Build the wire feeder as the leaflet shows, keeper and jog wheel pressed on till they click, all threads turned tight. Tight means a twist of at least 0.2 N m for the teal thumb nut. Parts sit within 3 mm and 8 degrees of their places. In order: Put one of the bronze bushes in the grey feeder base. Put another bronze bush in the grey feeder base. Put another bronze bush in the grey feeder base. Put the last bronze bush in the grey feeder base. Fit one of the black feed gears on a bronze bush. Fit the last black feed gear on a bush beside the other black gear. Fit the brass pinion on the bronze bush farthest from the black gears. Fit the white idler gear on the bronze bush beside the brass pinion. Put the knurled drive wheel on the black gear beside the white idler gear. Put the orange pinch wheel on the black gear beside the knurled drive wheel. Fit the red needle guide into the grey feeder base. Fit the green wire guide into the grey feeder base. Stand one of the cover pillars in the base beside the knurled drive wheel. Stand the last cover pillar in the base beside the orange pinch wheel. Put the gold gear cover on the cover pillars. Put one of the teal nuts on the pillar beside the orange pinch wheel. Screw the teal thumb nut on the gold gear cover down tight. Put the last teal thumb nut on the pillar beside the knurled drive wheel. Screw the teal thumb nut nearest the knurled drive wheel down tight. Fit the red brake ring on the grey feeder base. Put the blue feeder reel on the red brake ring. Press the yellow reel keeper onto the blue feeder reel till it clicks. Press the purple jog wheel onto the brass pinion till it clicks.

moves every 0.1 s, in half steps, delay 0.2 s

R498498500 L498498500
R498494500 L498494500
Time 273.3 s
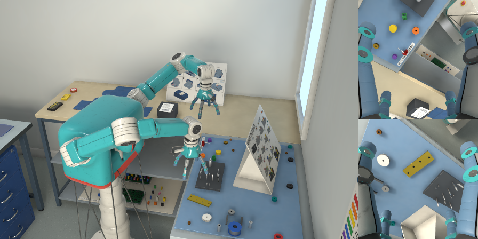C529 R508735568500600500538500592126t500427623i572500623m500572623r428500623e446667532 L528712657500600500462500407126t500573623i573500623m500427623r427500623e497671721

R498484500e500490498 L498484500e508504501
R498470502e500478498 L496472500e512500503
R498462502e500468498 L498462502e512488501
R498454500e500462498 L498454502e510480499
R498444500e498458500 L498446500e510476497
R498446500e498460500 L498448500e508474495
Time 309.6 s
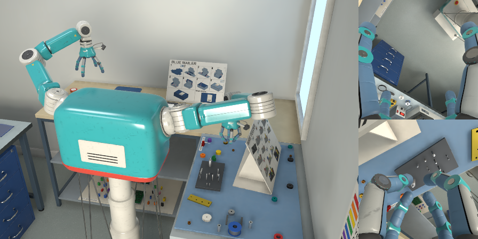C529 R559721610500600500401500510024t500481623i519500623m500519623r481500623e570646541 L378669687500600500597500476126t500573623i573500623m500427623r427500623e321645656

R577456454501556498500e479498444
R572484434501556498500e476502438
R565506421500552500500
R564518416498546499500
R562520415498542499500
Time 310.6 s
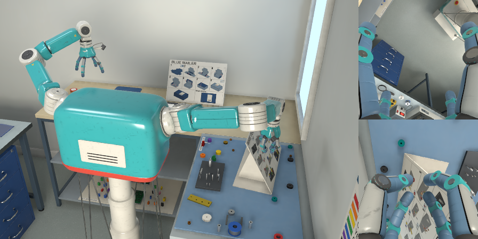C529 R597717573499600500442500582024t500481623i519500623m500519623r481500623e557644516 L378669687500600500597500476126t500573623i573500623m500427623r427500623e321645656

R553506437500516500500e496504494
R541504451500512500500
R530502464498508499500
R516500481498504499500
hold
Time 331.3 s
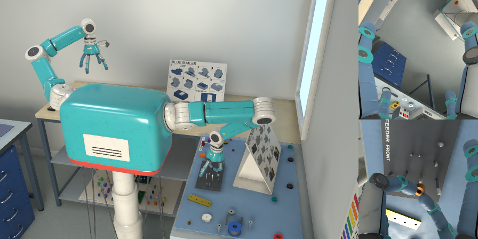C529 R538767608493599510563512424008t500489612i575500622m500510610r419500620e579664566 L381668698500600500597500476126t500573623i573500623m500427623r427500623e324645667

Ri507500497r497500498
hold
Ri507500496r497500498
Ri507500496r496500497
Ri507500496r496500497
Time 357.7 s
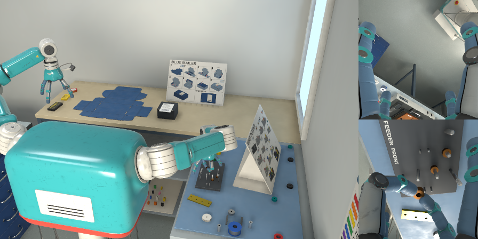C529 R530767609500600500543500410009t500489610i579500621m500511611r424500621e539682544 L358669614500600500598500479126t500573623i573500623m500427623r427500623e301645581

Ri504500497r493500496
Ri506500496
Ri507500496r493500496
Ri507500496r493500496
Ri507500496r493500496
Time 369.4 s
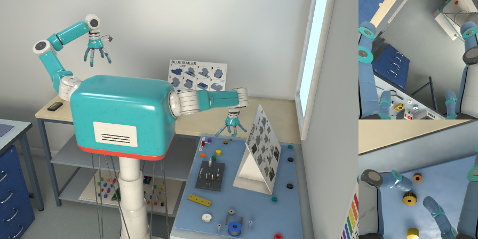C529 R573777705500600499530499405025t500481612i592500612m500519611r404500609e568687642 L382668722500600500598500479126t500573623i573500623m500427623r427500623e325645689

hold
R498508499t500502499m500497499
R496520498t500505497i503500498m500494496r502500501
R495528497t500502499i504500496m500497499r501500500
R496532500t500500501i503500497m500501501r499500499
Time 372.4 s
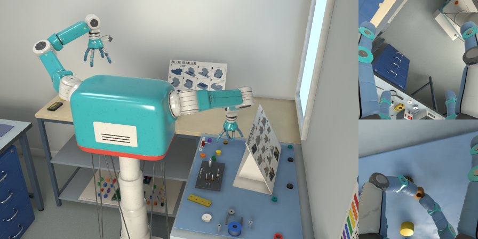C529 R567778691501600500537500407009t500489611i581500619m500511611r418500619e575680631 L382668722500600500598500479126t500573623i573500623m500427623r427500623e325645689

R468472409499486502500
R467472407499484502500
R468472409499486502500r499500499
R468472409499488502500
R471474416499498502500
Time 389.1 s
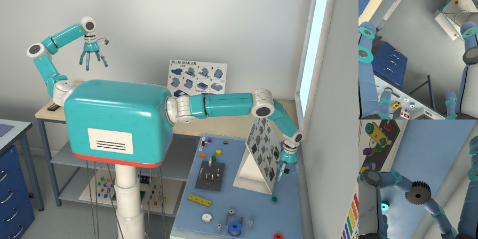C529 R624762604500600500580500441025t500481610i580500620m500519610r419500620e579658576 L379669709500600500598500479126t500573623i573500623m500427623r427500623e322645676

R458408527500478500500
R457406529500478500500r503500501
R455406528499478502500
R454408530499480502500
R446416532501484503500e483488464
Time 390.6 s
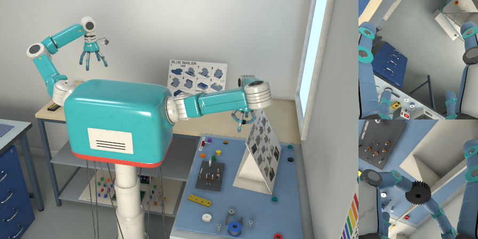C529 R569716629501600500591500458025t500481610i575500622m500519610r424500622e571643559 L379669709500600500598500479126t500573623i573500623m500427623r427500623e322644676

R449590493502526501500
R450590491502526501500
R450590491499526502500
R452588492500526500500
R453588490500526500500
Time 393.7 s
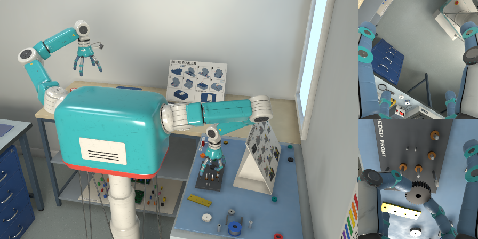C529 R538765607500600500561500420025t500481610i575500622m500519610r424500622e576663568 L375668690500600500598500478126t500573623i573500623m500427623r427500623e318644657

R499506502500504500500
R499518497500504500500
Rt500506497m500490494
R501502498
hold
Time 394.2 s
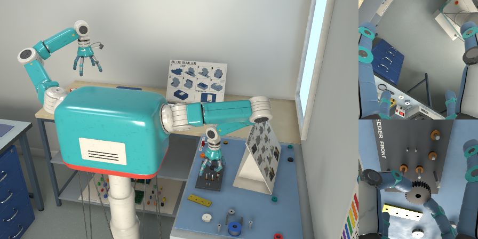C529 R537767607500600500558500419025t500481610i575500622m500519610r424500622e576665570 L375669690500600500598500478126t500573623i573500623m500427623r427500623e318644657

hold
Ri507500497r494500497
Rr493500496
Ri507500496r493500496
Ri506500496r493500496
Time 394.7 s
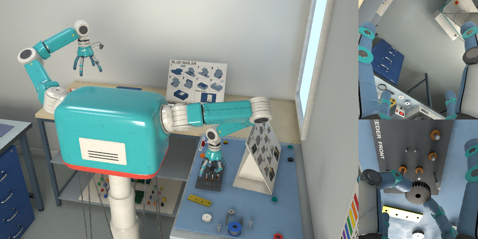C529 R537767607500600500558500419025t500481611i580500620m500519610r420500620e576665570 L375669690500600500598500478126t500573623i573500623m500427623r427500623e318644657

Ri506500496r493500496
Ri507500496r493500496
Ri506500495r494500495
Rr495500496
hold
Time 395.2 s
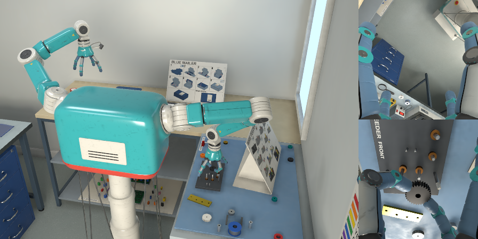C529 R537767607500600500558500419025t500481611i590500614m500519610r410500614e576665570 L375669690500600500598500478126t500573623i573500623m500427623r427500623e318644657

hold
R499506497
R501516498
R501522498
R501524498
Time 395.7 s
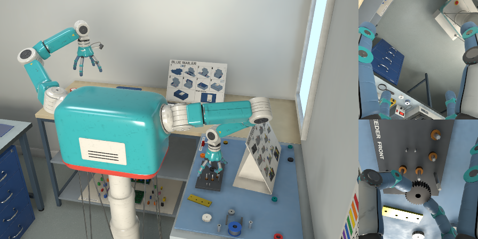C529 R537769607500600500558500419025t500481611i588500616m500519610r407500611e576666570 L375669690500600500598500478126t500573623i573500623m500427623r427500623e318644657

R499522497
R499516497
R501510498
R500506500
R500508500
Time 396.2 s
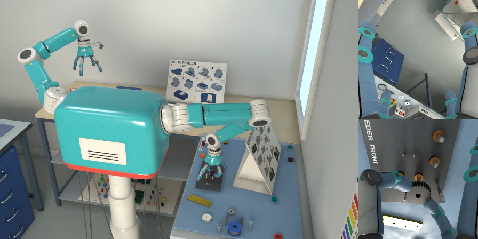C529 R538775607500600500558500419025t500481611i588500616m500519610r407500611e576670572 L375669690500600500598500478126t500573623i573500623m500427623r427500623e318644657

R501512498
R499516497
R498518499
R500518500
R501516498
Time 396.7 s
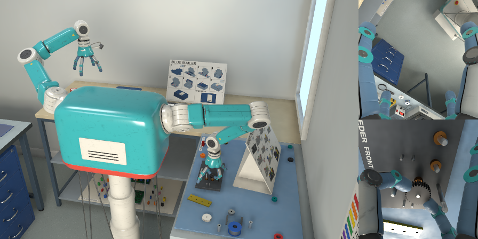C529 R538779607500600500558500419025t500481611i588500616m500519610r407500611e576674574 L375669690500600500598500478126t500573623i573500623m500427623r427500623e318644657

R501510498
R500504500
hold
hold
Rt500505498i502500499m500492496r496500496
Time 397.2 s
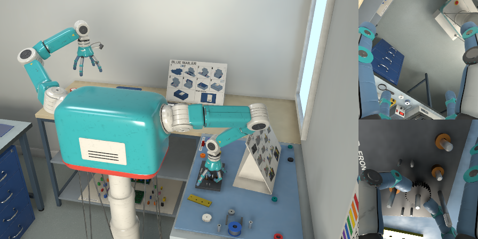C529 R538782607500600500558500419025t500481611i588500616m500519610r407500611e576676575 L375669690500600500598500478126t500573623i573500623m500427623r427500623e318644657

Rt500502499i501500499m500497499r499500499
Rt500499500i501500500m500501500r501500501
Rt500498500m500502500r502500502
Rt500496500i499500501m500503500
Rt500496500i499500501m500504500
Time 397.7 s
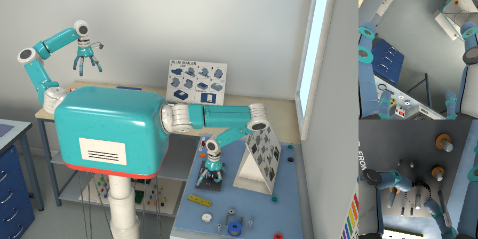C529 R538782607500600500558500419028t500479611i589500615m500520610r407500611e576676575 L375669690500600500598500478126t500573623i573500623m500427623r427500623e318644657

Rt500496500i504500497m500505500r498500499
Rt500497500i505500496r497500498
hold
Ri504500497r499500499
hold
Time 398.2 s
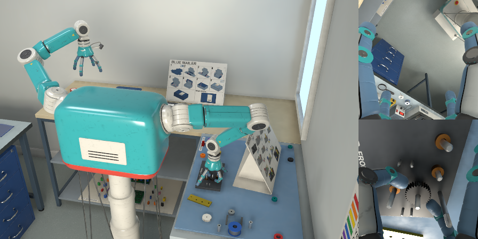C529 R538782607500600500558500419038t500474611i590500614m500525610r404500609e576676575 L375669690500600500598500478126t500573623i573500623m500427623r427500623e318644657

hold
R499496497i503500497r498500498
R499486497i503500497
R501476498
R500460500
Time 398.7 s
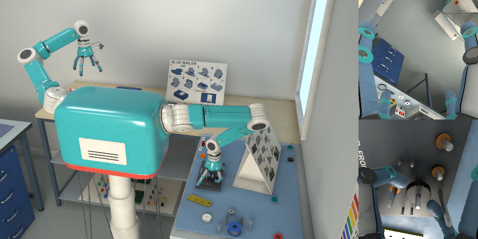C529 R538781607500600500558500419039t500474611i594500610m500526611r406500610e576675574 L375669690500600500598500478126t500573623i573500623m500427623r427500623e318644657

R501446498
R508448489500492500500
R518456480498486499500
R533472472
R544486469499502497500
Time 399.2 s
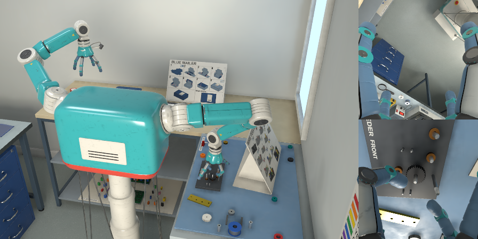C529 R540769605500600499562499422039t500474611i596500609m500526611r405500610e576665568 L375669690500600500598500479126t500573623i573500623m500427623r427500623e318644657

R540494472497510496500
R527496480496512498500
R512498491
R504498497
hold
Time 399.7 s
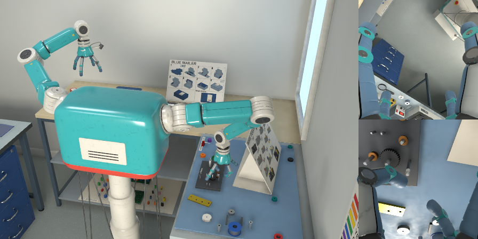C529 R548768599502600498558497419039t500474611i596500609m500526611r405500610e576660561 L375669690500600500598500478126t500573623i573500623m500427623r427500623e318644657

hold
hold
B505500499
B514500499
R501500503 B524500499
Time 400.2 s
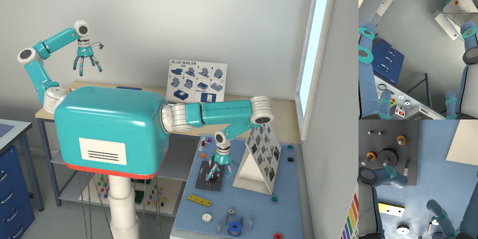C529 R548767599502600498558497419039t500474611i596500609m500526610r405500610e576660562 L375668690500600500598500479126t500573623i573500623m500427623r427500623e319644658

B534500499
B543500499
B551500498
B556500498
B561500498
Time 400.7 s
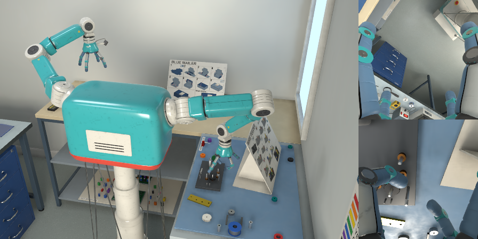C529 R553768619502600498558497418039t500474611i596500609m500526611r405500610e580660581 L380668711500600500598500478126t500573623i573500623m500427623r427500623e323644678

B564500498
B567500499
B566500499
B564499499
B562499499
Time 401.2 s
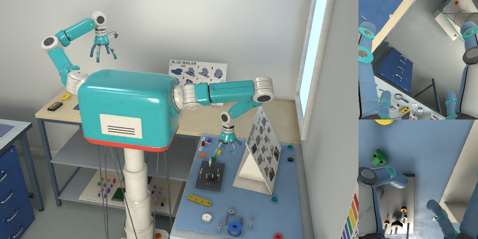C529 R562768657502600497557497418039t500474611i596500609m500526610r405500610e588660615 L389669750500600500597500478126t500573623i573500623m500427623r427500623e331644713

B556499501
B549500502
B542500503
B532500502
B522500502
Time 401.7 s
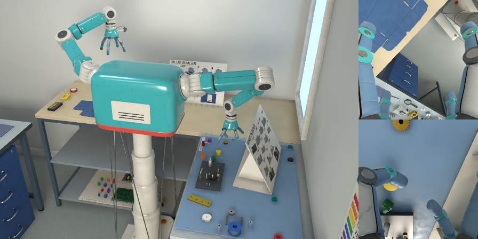C529 R568768681502600497557497418039t500474611i596500609m500526610r405500610e595660642 L396669775500600500597500477126t500573623i573500623m500427623r427500623e339644742

B512500502
hold
hold
hold
hold
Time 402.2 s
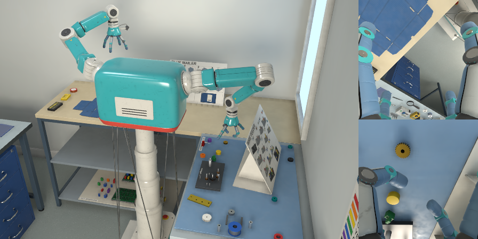C529 R569768687502600497557497418039t500474611i596500609m500526611r405500610e596660649 L397668780500600500597500478126t500573623i573500623m500427623r427500623e340644748

hold
R505478503500496500500 B500500500
R514456503500492500500
R525436509500486500500
R528422515500480500500
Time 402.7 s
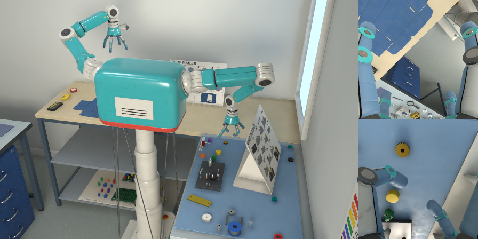C529 R572762688502600497561497421039t500474611i596500609m500526610r405500610e596657646 L397669780500600500597500478126t500573623i573500623m500427623r427500623e340644748

R535410516500478500500
R540402519500476500500
R542400520500474500500
R543400518500474500500
R543398516500474500500
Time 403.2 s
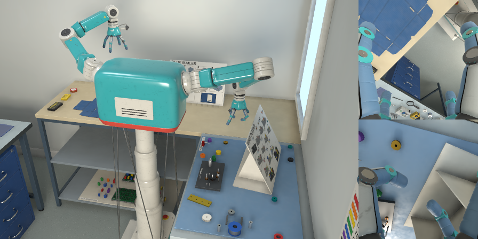C529 R581739693503600498575497434039t500474611i596500608m500526610r405500610e590645634 L397669780500600500597500478126t500573623i573500623m500427623r427500623e340644748

R544400514501472498500
R548416498499468497500
R550434479498464499500e483496464
R549454463500462500500
R550470449500462500500
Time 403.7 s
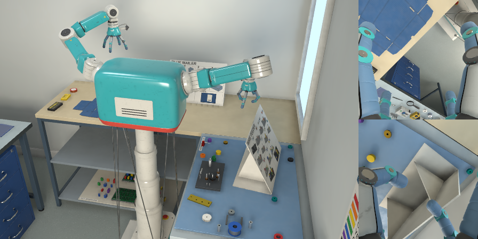C529 R593715693504600498591496458039t500474611i596500608m500526610r405500610e585641624 L397669780500600500597500478126t500573623i573500623m500427623r427500623e340644748

R548486439498462499500
R548496435500464500500
R554512432501468498500
R563528429499474497500
R564552439499492497500e498506492
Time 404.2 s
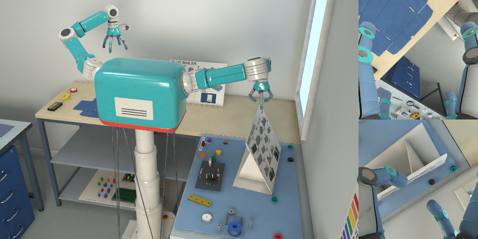C529 R607712677504600500600496491039t500474611i596500608m500526610r405500610e577639613 L397669780500600500597500478126t500573623i573500623m500427623r427500623e340644748

R559572452500512500500e513512509
R555584464500524500500e526514527
R552588471499532497500
R550590474499534497500
R550590474501534498500
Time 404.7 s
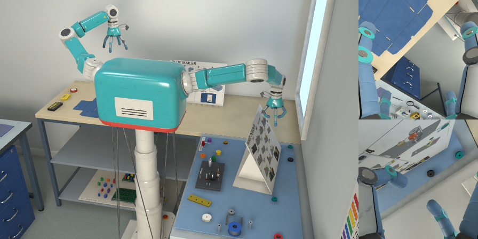C529 R625735664505600499597495477039t500474611i596500608m500526610r405500610e581641617 L397669780500600500597500478126t500573623i573500623m500427623r427500623e340644748

R551592473500536500500
R553592474498536499500
R553590474499534497500
R552588475499534497500
R547582475499532497500e527576564
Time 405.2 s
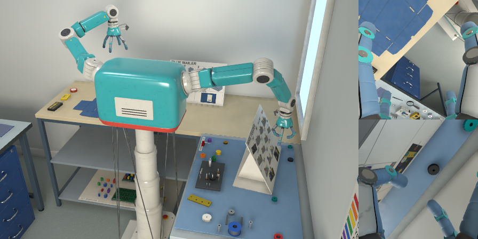C529 R638759658504600497586495449039t500474611i596500608m500526610r405500610e593651636 L397669780500600500597500478126t500573623i573500623m500427623r427500623e340644748

R538570479499526497500
R528554481501522498500
R522538489501516498500
R511520492
hold
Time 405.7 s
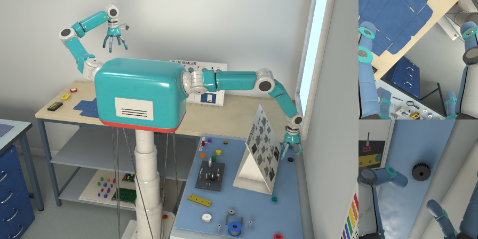C529 R648778653504600496571494430039t500474611i596500608m500526610r405500610e597670648 L397668780500600500597500478126t500573623i573500623m500427623r427500623e340645748

hold
hold
hold
hold
R501508503t500502500m500498500r499500499
R500520504t500504498i497500502m500495498r501500500
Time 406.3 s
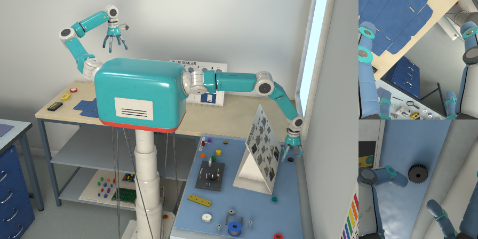C529 R648778653505600496571494430039t500474611i596500608m500526610r405500610e597671649 L397669780500600500597500478126t500573623i573500623m500427623r427500623e340645748

R499528506t500502500i500500501m500498500r499500499
R500530504t500500501i501500499m500501501r497500497
R499526502r497500497
R498520499r497500497
R500512500r497500497
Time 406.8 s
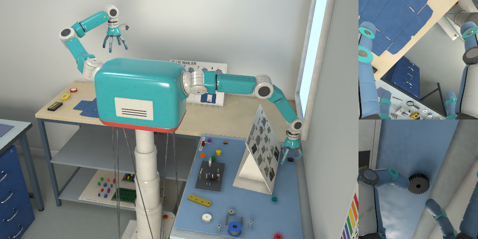C529 R648784654504600496571494430034t500476611i596500609m500524611r407500611e597678651 L397669780500600500597500478126t500573623i573500623m500427623r427500623e340645748

R501506498
hold
hold
hold
Rt500505500m500495500
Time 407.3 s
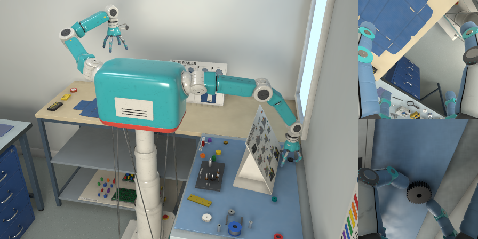C529 R648787654504600496571494430036t500476611i596500608m500525611r408500612e597680651 L397669780500600500597500478126t500573623i573500623m500427623r427500623e340645748

hold
Rt500505500m500495500
Rt500504500m500495500
Rt500499500m500499500
Rt500501498i499500501m500496497r497500497
